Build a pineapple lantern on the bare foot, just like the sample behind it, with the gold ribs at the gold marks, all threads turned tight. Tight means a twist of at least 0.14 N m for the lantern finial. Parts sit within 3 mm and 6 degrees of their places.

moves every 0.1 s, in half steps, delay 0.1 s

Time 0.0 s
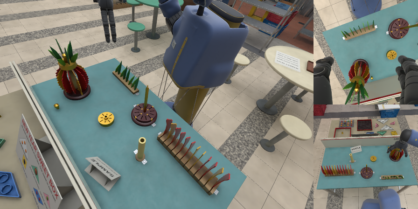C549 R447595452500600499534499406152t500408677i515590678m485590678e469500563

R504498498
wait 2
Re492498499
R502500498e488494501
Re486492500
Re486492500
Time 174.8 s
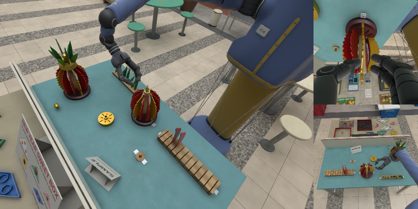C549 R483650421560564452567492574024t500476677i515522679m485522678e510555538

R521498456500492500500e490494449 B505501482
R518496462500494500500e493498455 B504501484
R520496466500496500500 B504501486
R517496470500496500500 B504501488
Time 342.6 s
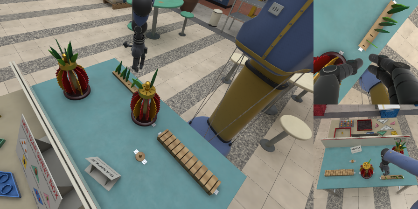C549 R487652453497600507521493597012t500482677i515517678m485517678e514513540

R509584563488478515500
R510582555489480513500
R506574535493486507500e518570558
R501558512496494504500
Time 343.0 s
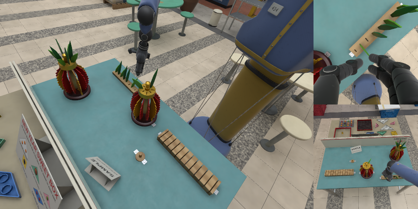C549 R488668465488599500507501600012t500482677i515517678m485517678e517523553

R500534500
R500510496
hold
hold
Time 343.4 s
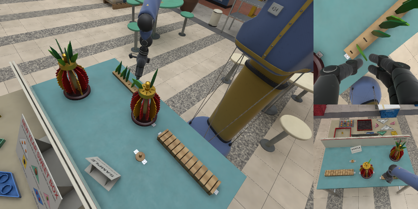C549 R487677466487599498504503600012t500482677i515517678m485517678e518531556

hold
hold
hold
hold
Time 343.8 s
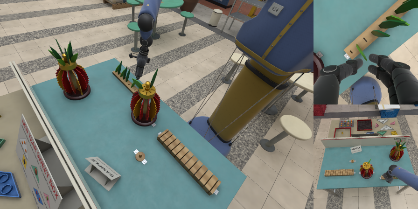C549 R487677466487599498504503600012t500482677i515517678m485517678e518531556

R502496498
R500496498
hold
R502496498
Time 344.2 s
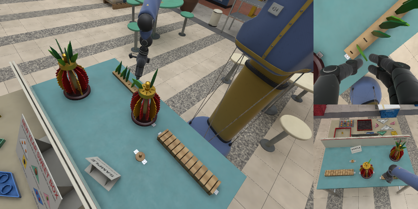C549 R487677466487599498504503600012t500482677i515517678m485517678e518531556

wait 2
R502510496
R503522494
R503524494
R500518496
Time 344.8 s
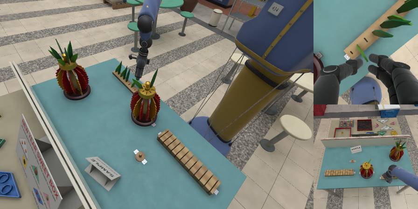C549 R487680465487599498504503600012t500482677i515517678m485517678e518532555

R500516498
R500514498
R502506498
hold
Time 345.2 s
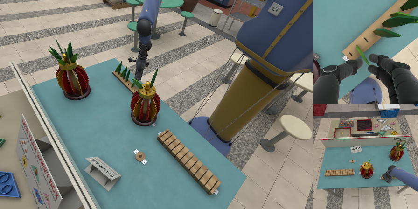C549 R486684465487599498504503600012t500482677i515517678m485517678e517535553

hold
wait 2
R504498500
hold
hold
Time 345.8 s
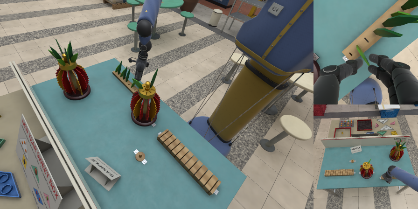C549 R487684465487599498504503600012t500482677i515517678m485517678e517535553

R502496500
hold
Rt500504500i500495500m500495500
Rt500505500m500494500
Rt500505500i500494500
Rt500505500i500494500m500494500
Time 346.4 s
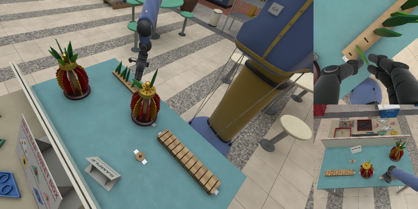C549 R487684465487599498504503600006t500485677i515514678m485514678e517535554

R502494498t500505500i500494500m500495500
R502484498t500501499i500498499m500498499
R504468498t500504498i500496498m500496498
R505446494500504500500t500507496i500494496m500495497
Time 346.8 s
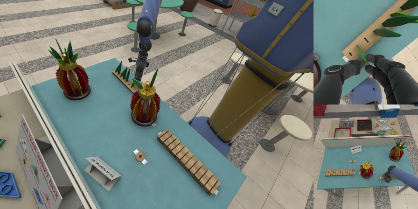C549 R487683465487599498504503600000t500489677i515509679m485508678e517534554

R504426482502512500500t500509496i500493497m500494497
R509412457502532500500
R512402429502550500500
R515400415502560500500t500506498e477462419
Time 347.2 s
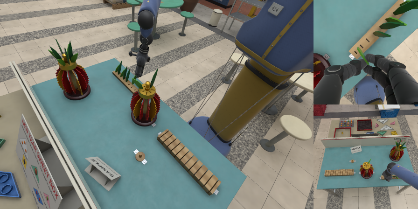C549 R487669461486599499515503599000t500492675i515508677m485505676e517528553

R514398409502564500500i500493497
R514400413504564498500
R515398415504564498500
R515400415502562500500
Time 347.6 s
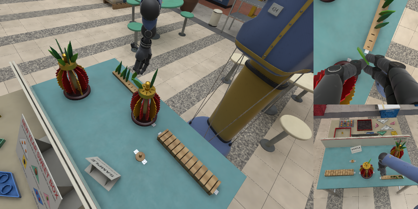C549 R490648443487599506557503582000t500492675i515508678m485505676e513520537

R515402415502560500500e493444401
R515404417504560498500e502402390
R515402417504560498500e517368383
R516402413502564498500e530364379
